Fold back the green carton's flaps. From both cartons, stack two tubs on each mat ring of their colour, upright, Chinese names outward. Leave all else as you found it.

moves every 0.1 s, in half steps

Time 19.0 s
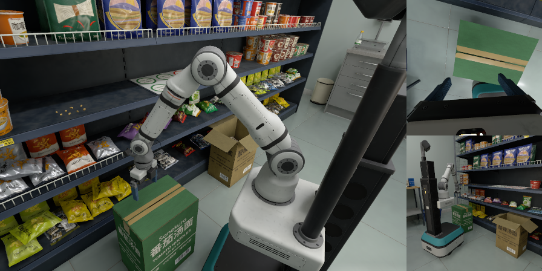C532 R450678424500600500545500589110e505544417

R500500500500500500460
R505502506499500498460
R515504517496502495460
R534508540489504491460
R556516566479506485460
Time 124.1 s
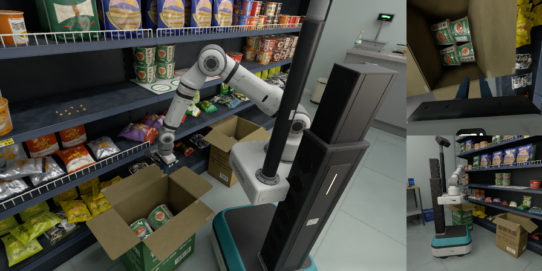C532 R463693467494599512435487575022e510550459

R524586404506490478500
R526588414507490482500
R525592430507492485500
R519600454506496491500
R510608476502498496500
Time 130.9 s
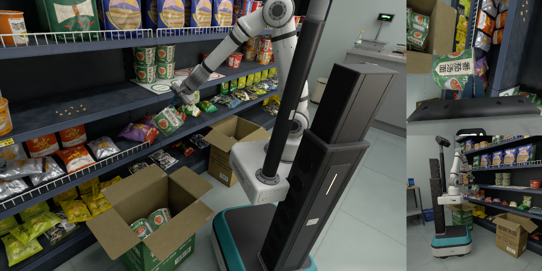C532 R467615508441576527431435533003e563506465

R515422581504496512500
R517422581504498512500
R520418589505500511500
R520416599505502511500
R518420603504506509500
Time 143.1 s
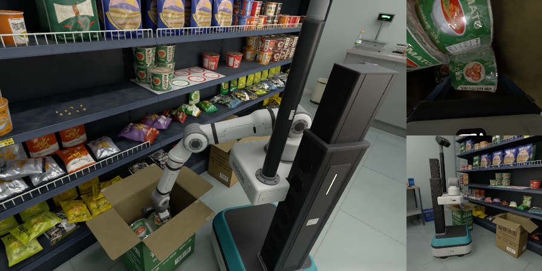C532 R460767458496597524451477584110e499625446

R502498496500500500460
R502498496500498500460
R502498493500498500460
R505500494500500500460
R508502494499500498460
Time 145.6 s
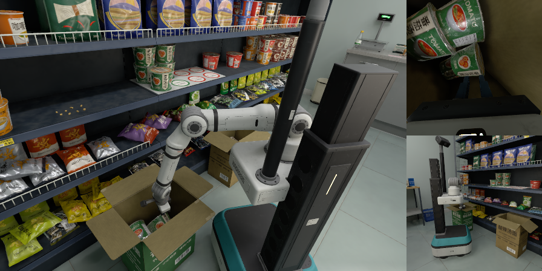C532 R460748454493596526447474581022e496604442

R490542517515474511500
R489550518515470511500
R485550516513474511500
R486548515509482509500
R488542514505490506500
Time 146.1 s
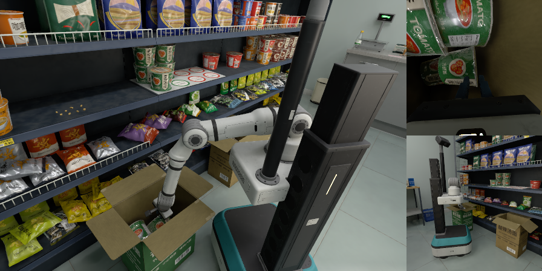C532 R457761459479592534435461565022e498617441

R491534514
R493526510
R495518506
R496510505
R500506503500500500478
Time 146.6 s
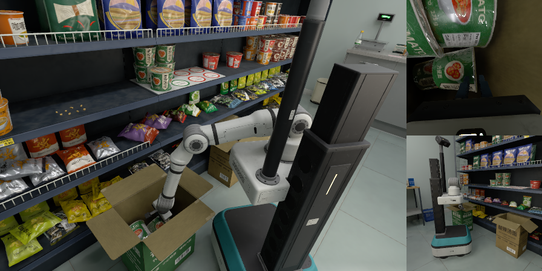C532 R456765461477591534435460564022e499624443

R501506502
hold
hold
hold
hold
hold
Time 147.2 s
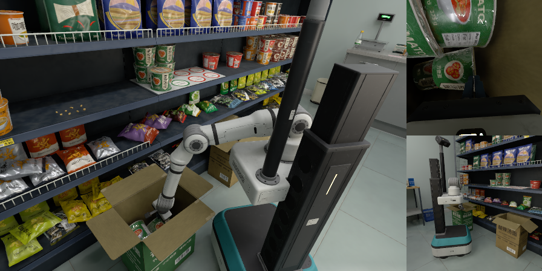C532 R455765461477591534435460564004e499624443

hold
R503502500
R503500500
R504488499
R508474494
R509452486503500500500
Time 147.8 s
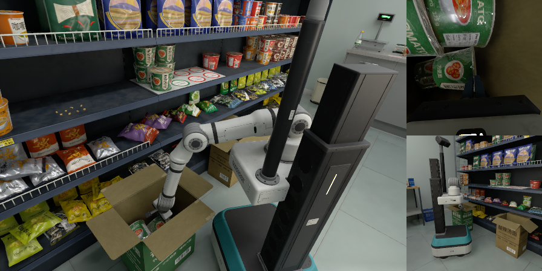C532 R456763460478591534435460564003e498621442

R512434479502500503500
R516420474504500505500
R517410473504500505500
R511398475502500506500
R506388481501500504500
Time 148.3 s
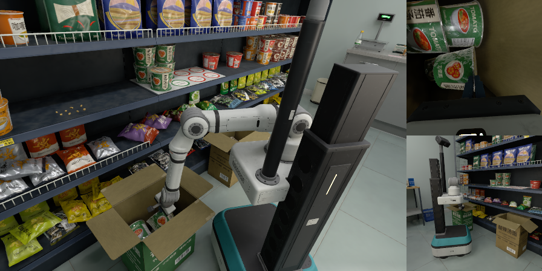C532 R460742454474589536436456563004e497600436

R501382487502500503500
R499378491
R499376491501498502500
R499374491501498504500
R500374490502500506500
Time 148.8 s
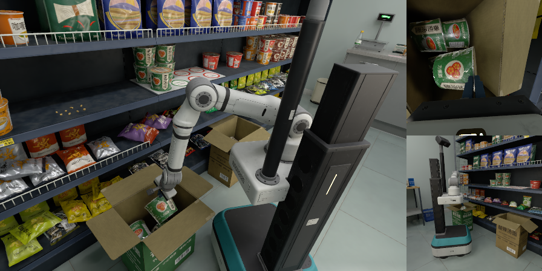C532 R460711451470588537437453562004e502570434

R501374492505500506500
R506374491509498509500
R509372491512498513500
R511372495515500517500
R511374502513504518500
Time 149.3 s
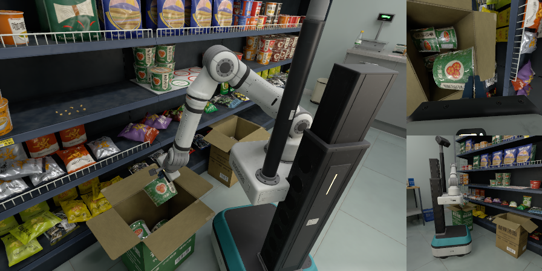C532 R462678449462582543442442557004e516543431

R508382521509510513500
R506388545506518508500
R502398570501524502500
R502404585496528498500
R503406592492526496500
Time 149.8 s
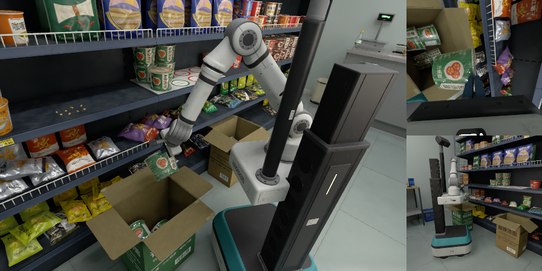C532 R464650462466578552455438564004e531525440

R503406592491522494500
R499404590489514495500
R498404588489508495500
R495404588489500495500
R494404586492494499500
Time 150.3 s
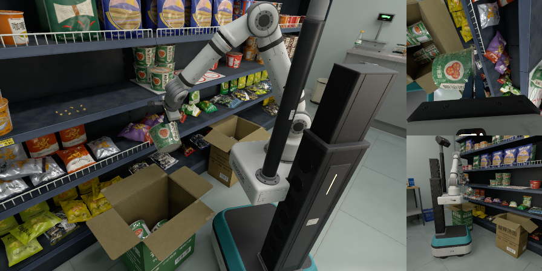C532 R464625485475585547459447574003e546513454

R490402589496488501500
R492402590498484501500
R493402592502482503500
R493402592505484506500
R497402594508486507500
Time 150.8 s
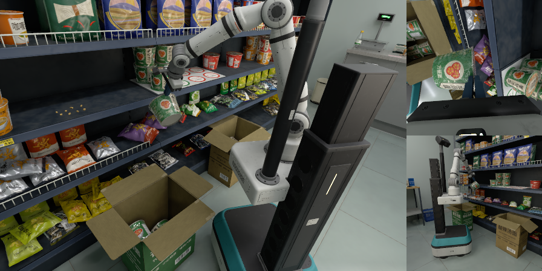C532 R462600509468585542451447569003e560507462

R500404594510488507500
R504404596511490509500
R507404599513494511500
R511404601514496512500
R516406600515500511500
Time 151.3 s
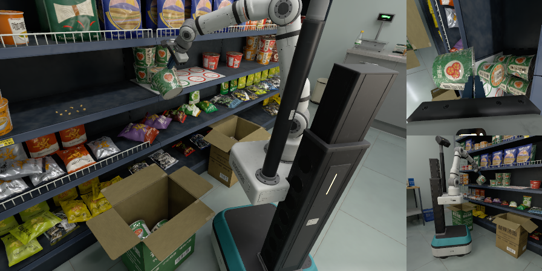C532 R463576534458578547450437560003e567505466

R522408598515504511500
R524412594515506511500
R526422583514506509500
R523436565513504508500
R516458543509504506500
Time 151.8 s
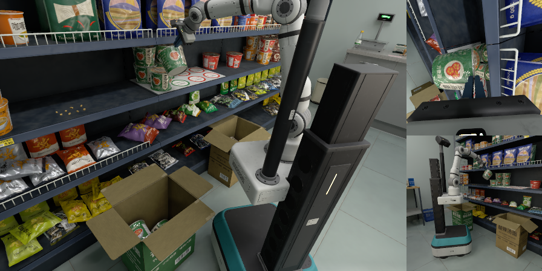C532 R469555557454568558458426553003e571504469

R509478523
R501492509
R500496503501500502500
hold
hold
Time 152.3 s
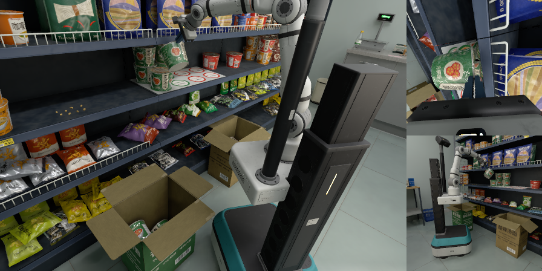C532 R470552560453566559460425552003e572504470

R492504503505502504500
R484510509510502507500
R478514514518500511500
R475516516525500517500
R473518514523500518500
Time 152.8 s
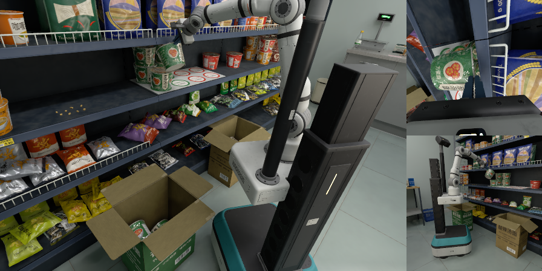C532 R466555563449554567467416543003e570505470

R474518512516498515500
R483518510510498510500
R490518507506500505500
R497518502504500502500
R500516500504500502500
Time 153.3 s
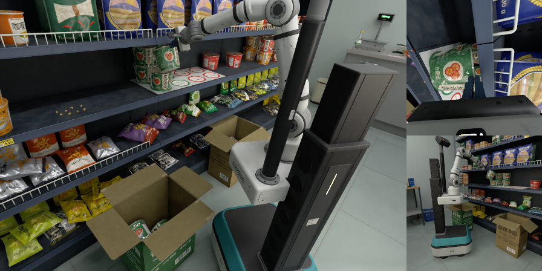C532 R462559565445543571473410534003e567506472

R509520496505502504500
R511522492509502506500
R513524488513502508500
R517528485516502508500
R521532482519502513500
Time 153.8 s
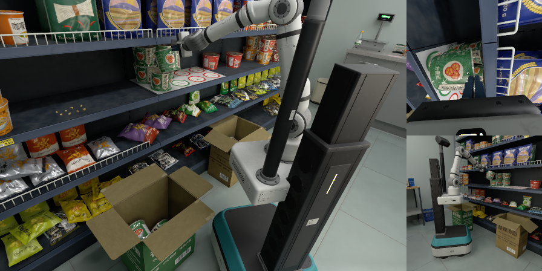C532 R465562561442531575481405524004e569505470

R522536479522500516500
R518530477523500518500
R515522477521500515500
R501514492515502511500
R487508509509506509500
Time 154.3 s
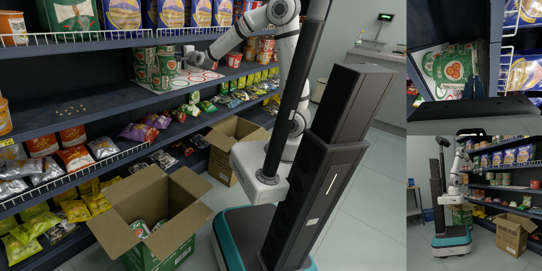C532 R469568556439509579494400507003e566506470

R469504525506518505500
R458502533504528502500
R447500536502532499500
R445500537500534500500
R447500536500536500500
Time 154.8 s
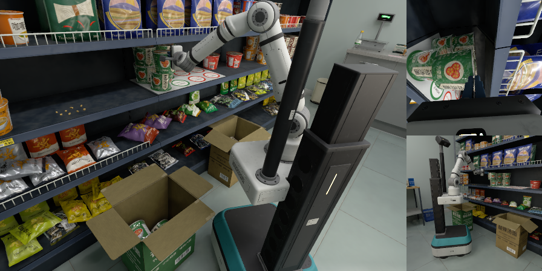C532 R458569564460506591498400505003e550514475

R448502533501534502500
R456506527504528502500
R465510520506522501500
R479510513506512501500
R489508505506506501500
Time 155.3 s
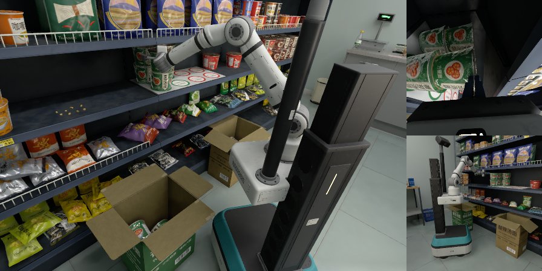C532 R448571571482502598500400502003e533527479

hold
hold
hold
R500504500499498498513
hold
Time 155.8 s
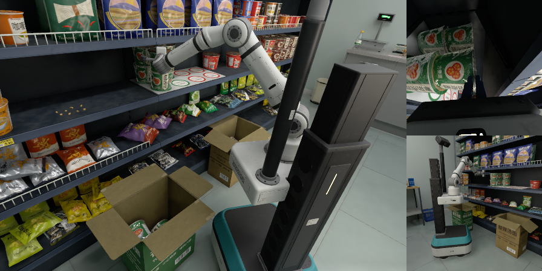C532 R447571571482501598500400501010e532528479

R498502501500500500500
hold
R500498500
R504498495
R505498486
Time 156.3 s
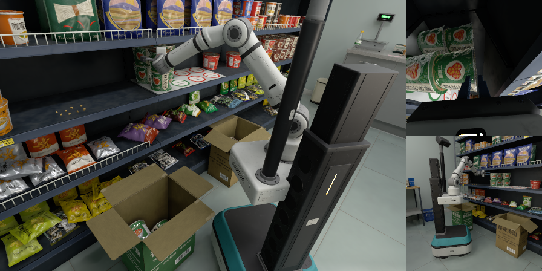C532 R448571570483501598500400501016e532528479

R507500465
R512500445499500498506
R519510427495500496500
R522528417490500493500
R514560418481498487500
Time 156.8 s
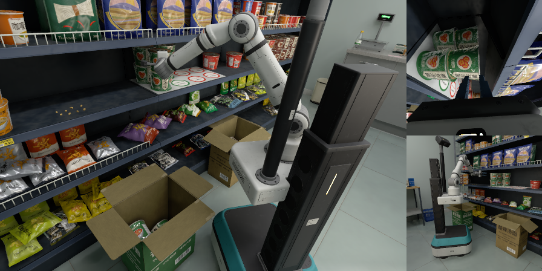C532 R451575554482506598496400506022e536523472

R503588419470496482500
R491606420465494479500
R484612417464494477500
R482612414464492477500
R482610411464490477500
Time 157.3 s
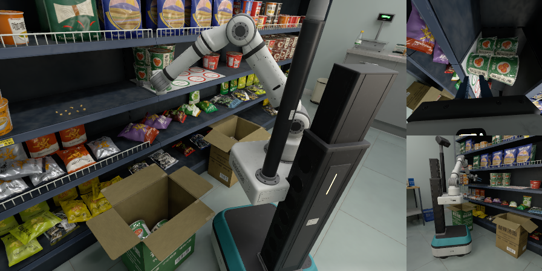C532 R448603532481539590477409534022e532524465

R486606409465490479500
R487604408466490480500
R488602405467490482500
R489600404468488484500
R490598401468488484500
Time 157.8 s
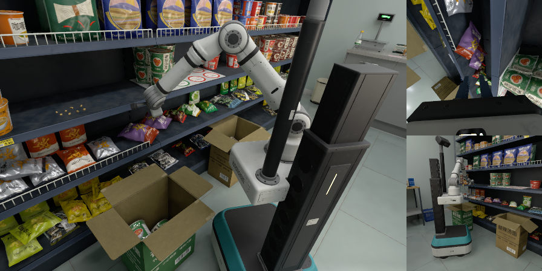C532 R445630507482566573458428555022e525529459

R491596400469488485500
R493596399471488487500
R493594399471488487500
R495592398472490488500
R496592396472490488500
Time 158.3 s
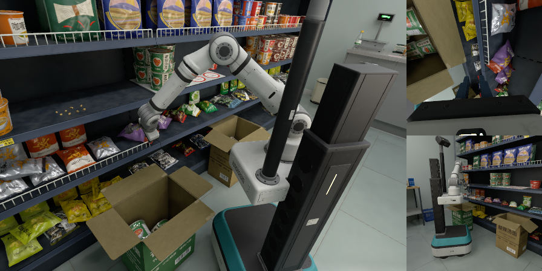C532 R443655481485584552444449566022e517538451

R499592397473488490500
R500592398474488492500
R503592399474490492500
R505592398474492492500
R507592401475492493500
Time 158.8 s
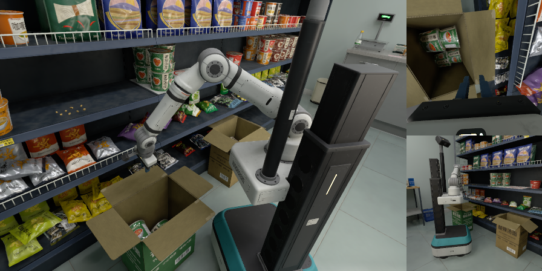C532 R444679454488595530435470570022e509550443

R510592401476492495500
R511592403479492495500
R513594406479492495500
R515598415480494497500
R516600427484494499500
